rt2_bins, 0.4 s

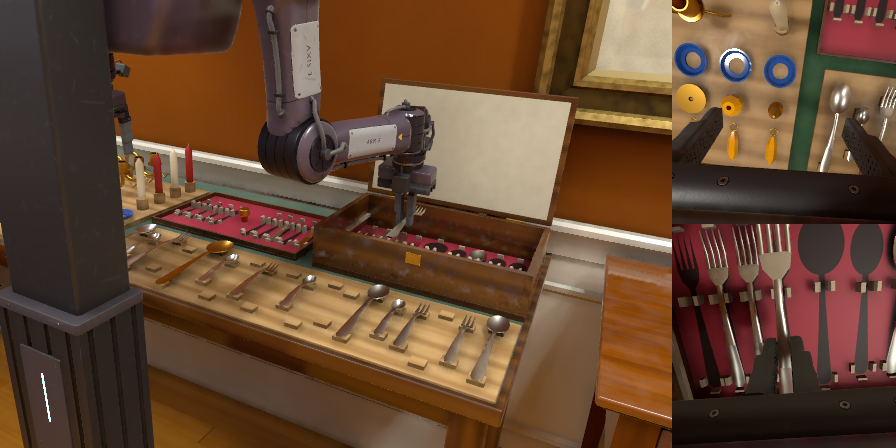R 480 -285 103, 12 0 -99, -1 -100 0, 11. L 295 362 205, 14 5 -99, 3 -100 -5, 110. Base. Camera -560 -612 495, 85 40 -36, 44 -90 5

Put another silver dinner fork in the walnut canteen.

0 128 128 93 128 128 128 235 128 128 128 128 128 128 0 128 128 128
